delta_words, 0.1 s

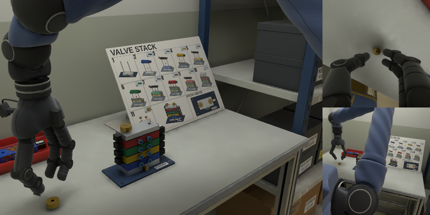R -233 353 523, -1 100 0, 30 0 95, 33, tips 0 -29 176, 15 27 178, -15 27 178. Base. Camera 427, 0 36 93, 100 0 0

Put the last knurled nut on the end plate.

R right 2 down 23 near 1 close 6t500502500i500498500m500498500 B500500500
